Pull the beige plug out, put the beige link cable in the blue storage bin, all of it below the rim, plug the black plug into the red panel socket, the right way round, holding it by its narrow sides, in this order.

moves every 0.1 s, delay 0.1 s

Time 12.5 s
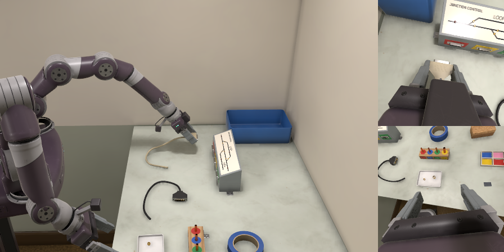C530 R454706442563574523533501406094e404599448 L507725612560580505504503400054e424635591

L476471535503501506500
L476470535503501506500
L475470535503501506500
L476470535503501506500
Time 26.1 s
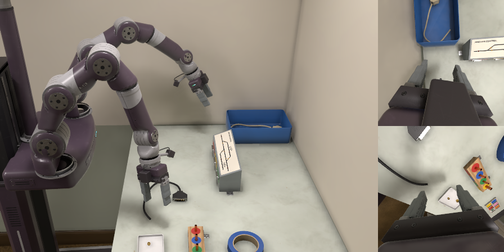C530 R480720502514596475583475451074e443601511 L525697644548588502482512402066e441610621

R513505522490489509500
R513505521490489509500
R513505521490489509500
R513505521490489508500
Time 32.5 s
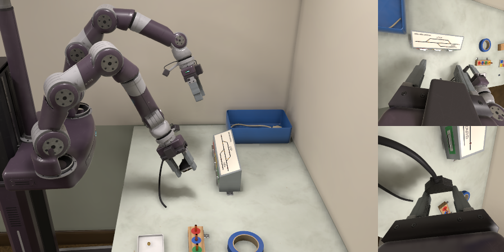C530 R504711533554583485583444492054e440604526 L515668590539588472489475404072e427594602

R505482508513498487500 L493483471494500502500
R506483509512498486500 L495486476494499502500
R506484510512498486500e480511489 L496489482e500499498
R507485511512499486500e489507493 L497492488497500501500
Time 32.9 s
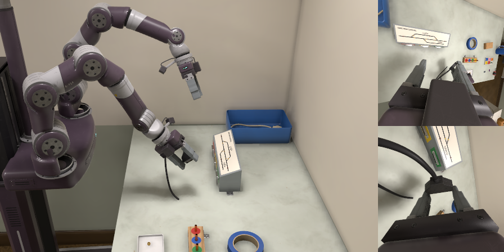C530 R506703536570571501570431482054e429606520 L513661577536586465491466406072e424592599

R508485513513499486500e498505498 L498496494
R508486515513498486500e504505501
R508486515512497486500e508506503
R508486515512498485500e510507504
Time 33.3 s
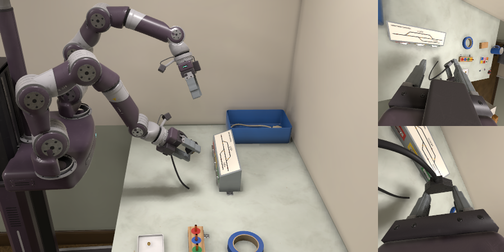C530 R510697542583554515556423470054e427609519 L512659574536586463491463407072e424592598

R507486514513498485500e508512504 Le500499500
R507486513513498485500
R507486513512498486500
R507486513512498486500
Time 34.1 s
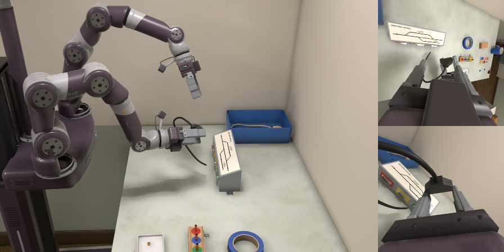C530 R517685554595506532524422442054e434620523 L512659574536586463491463407072e424592598

R505486511512498486500
R505486511512498486500
R505485511512498486500
R505485511513498485500
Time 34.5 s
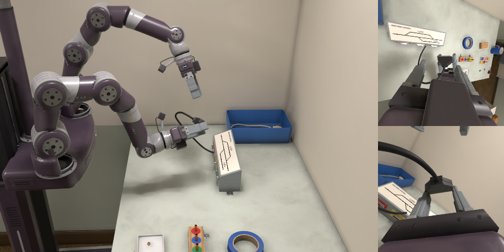C530 R520679559593481533511430429054e438629526 L512659574536586463491463407072e424592598

R505486511512499485500
R504487510512499486500
R504486510512498486500
R504486510512498486500
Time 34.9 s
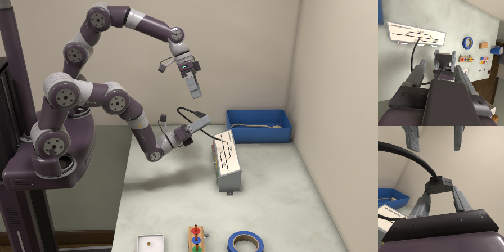C530 R522674564585456529499444417054e443640531 L512659574536586463491463407072e424592598

R503488509510498488500
R502490507509499490500
R501492505506499493500
R500495503504499495500
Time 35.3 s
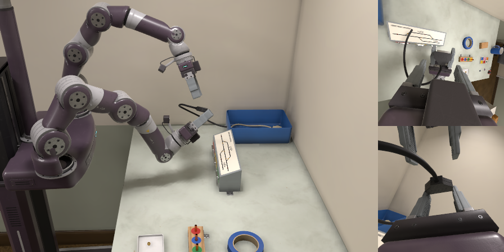C530 R524668568574436521492461408054e447651536 L512659574536586463491463407072e424592598

hold
hold
hold
hold
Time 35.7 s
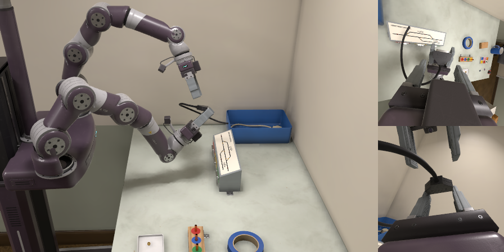C530 R524667569571433520491463408054e448652536 L512659574536586463491463407072e424592598

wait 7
R499499500 L498499499
hold
R499498500
L499499499
hold
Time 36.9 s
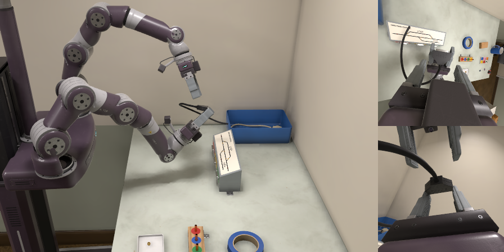C530 R525667569571433520491463408054e448652536 L512659574536586463491463407072e424591598

L499500499
L500502498
L501505497
L502509495500499500500
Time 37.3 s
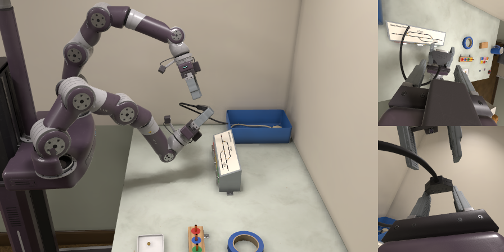C530 R525667569572433520491463408054e448652536 L512660574536586463491463407072e424592598

L503512493
L505514493500499501500
L505515493
L504514493
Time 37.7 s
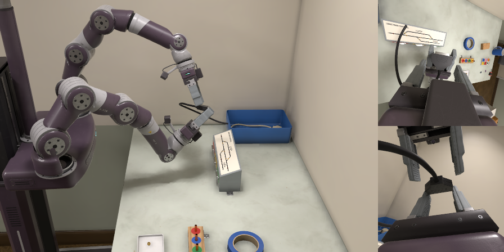C530 R525667569572433520491463408054e448652536 L515666571535586463493463407072e427594597

L502509495
R498499500 L501505497
L500503498
L500501498
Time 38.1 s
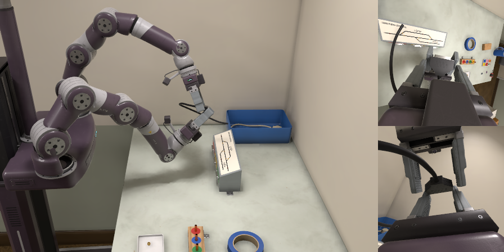C530 R524667569571433520491463408054e448652536 L516670569535586463493463407072e430596596

hold
hold
L498499500501500500460
L498499500501500500460
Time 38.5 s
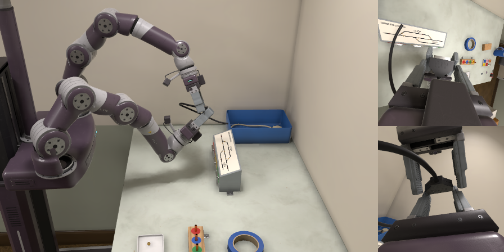C530 R524667569572433520491463408054e448652536 L516671569535586463493463407069e431596596

L499499499500500500460
L499499499500500500490
L499499499500500500490
L499498499500500500490
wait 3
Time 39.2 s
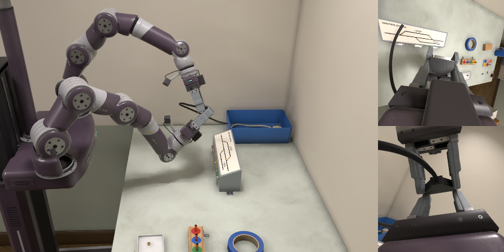C530 R525667569572433520491463407054e448652536 L516671569535586464493464407054e431596596

hold
hold
R499499500500500500518
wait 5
R496501499
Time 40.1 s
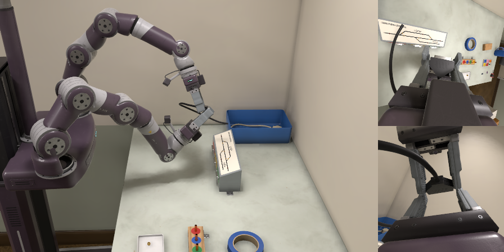C530 R525667569572433520491463407072e448652536 L516671569535586464493464407054e431596596

R493504498
R490508496
R487512495e495510498 L499500501e502501500
R486517492e493516495 L498503505501499499500e503501500
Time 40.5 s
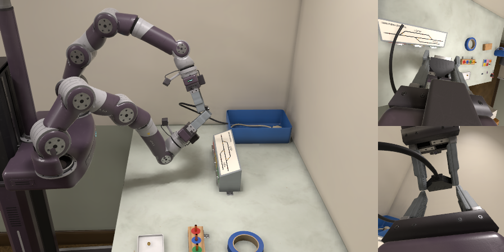C530 R522670568572433520491463407072e447652536 L516671569535586464493464407054e431596596

R488520489e492520493 L497508510503498498500e499499501
R491520487e494521492 L497515518506498497500e499500502
R494518487e496520492 L497521526509497497500e499501503
R496514490e497516494 L496527533512495496500e500501503
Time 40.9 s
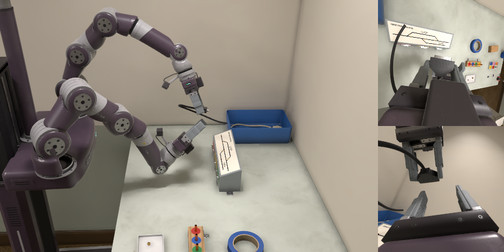C530 R517679563572433520491463407072e444660534 L516676575538587470494470405054e430596597

R498508494e498511496 L495531537514495496500e501502503
R499504496 L494533539514495495500e504505504
L495533538513494495500e506507504
L496535533511495496500e511511503
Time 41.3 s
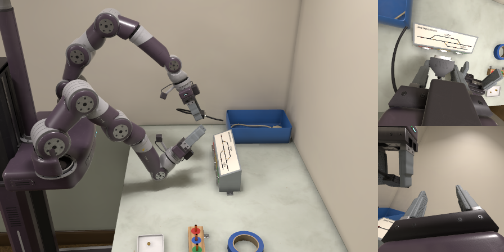C530 R517683561572433520491463407072e443665531 L514690591545589490500488401054e430597598

L497538526509496497500
R499499500 L498542517507497498500
L500545509
L501547504502500499500
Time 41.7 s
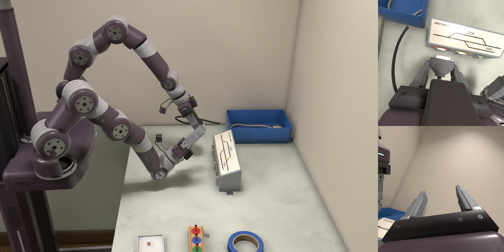C530 R517683561572433520491463407072e442665531 L513708601548588502505500400054e437603599

L501548502
L501543501
L502538500500499499500
L504530500
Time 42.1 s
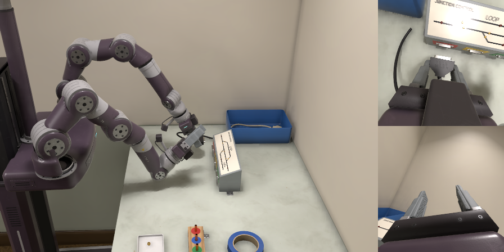C530 R517683561572433520491463407072e442665531 L514728602548588503505501400054e442620600

L505520500
L505511500
L504504500
L503500500
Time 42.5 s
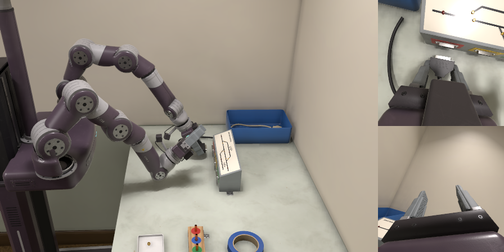C530 R517683561572433520491463407072e442665531 L516736602549587503506500400054e444631600

L502499499
hold
hold
L499499500
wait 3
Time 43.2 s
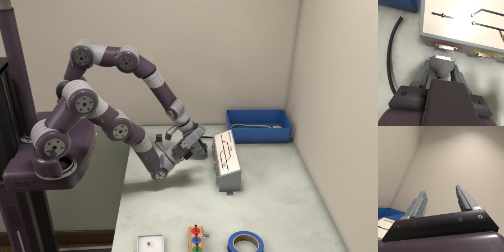C530 R517683561572433520491463407072e442665531 L517736602549587503506500400054e445631600

hold
L500499499
L501499499
L503498499
L505498499
L507498499501500499500
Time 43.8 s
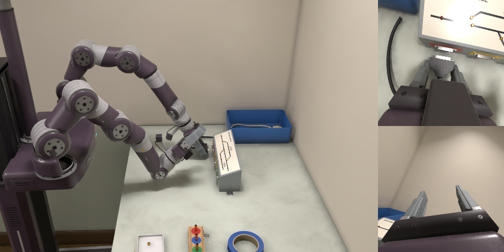C530 R517683561572433520491463407072e442665531 L518736602549587503506501400054e446631600

L508498499
L507498499
L506498500
L507499500
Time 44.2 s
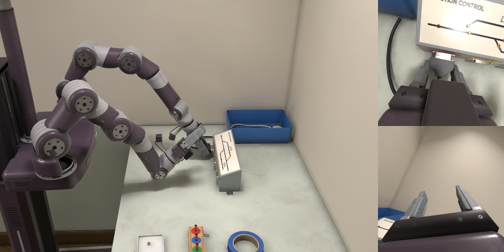C530 R517683561572433520491463407072e442665531 L522736601549587504506501400054e448632599

L509499500
L512499501
L515499501
L517499501
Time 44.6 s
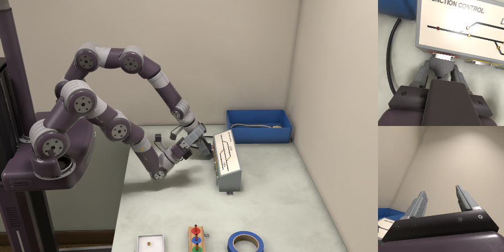C530 R516682561571433520491463407072e442665531 L522736601548588504505501400054e450632599

L519499501
L518499501
L519499501
L518499501
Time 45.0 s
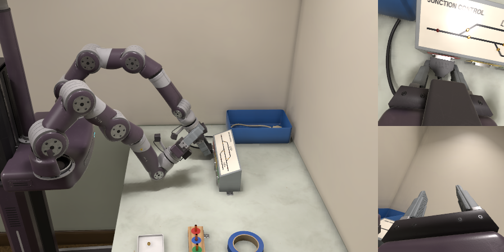C530 R516682561571433520491463407072e442665531 L523736601547588504505501400054e452632599

L516499501500500498500
L513499501
L509499501
L505499500
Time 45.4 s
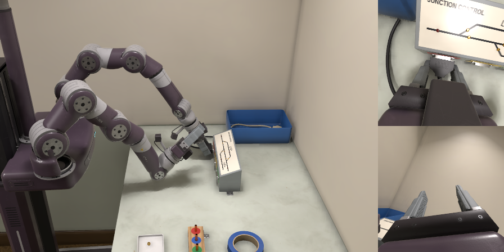C530 R516682561571433520491463407072e443665531 L523736601547588504505501400054e452631599

L502499500
L500499500500500499500
L499499500
L498499500
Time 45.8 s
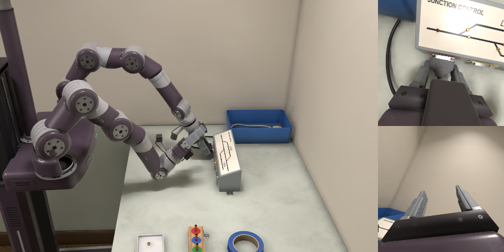C530 R517683561572433520491463407072e443665531 L523736601548588504505501400054e450631599

hold
hold
L499498500
L499498500500500500520
hold
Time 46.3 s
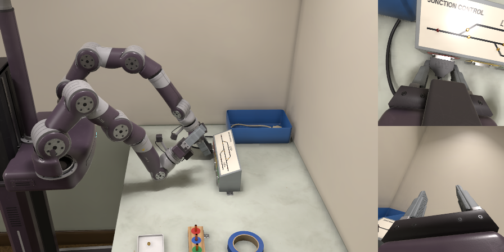C530 R517683561572433520491463407072e442665531 L523736601548588504505501400054e450631599

hold
L499500499
L499499499
L498496499
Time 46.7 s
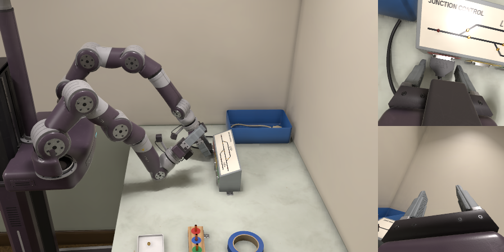C530 R517683561572433520491463407072e442665531 L523736602548588504505501400074e450631599

L496493499
L493488499
L490481499
L487475499
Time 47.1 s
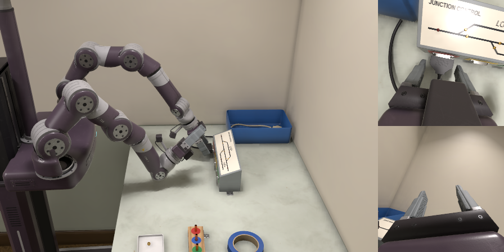C530 R517683561572433520491463407072e442665531 L522733601548587504505501400074e448629599

L486470499
L485467498
L484466498
L486469498
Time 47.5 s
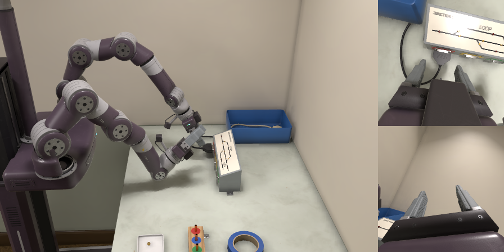C530 R517683561572433520491463407072e442665531 L516720601549587504505501400074e442617599

Re500501500 L488473498e490475500
L491481499
L495488499
L497494499
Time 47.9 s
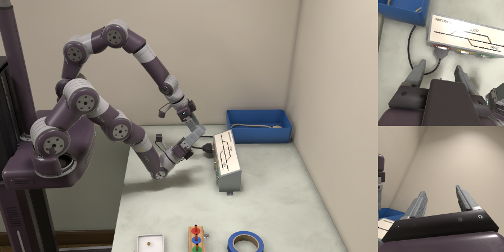C530 R517682561571433520491463407072e442665531 L511709601549587504505501400074e436606599

hold
hold
hold
hold
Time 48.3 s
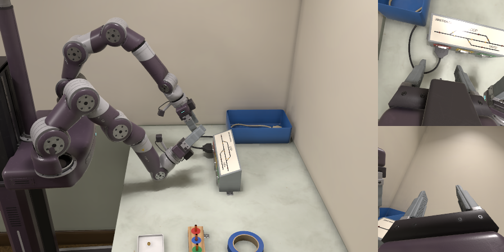C530 R517683561572433520491463407072e442665531 L511708600548588504505501400074e435605599

hold
hold
hold
hold
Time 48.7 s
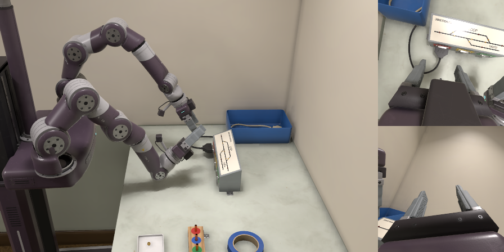C530 R517683561572433520491463407072e442665531 L511708600548588504505501400074e435605599

hold
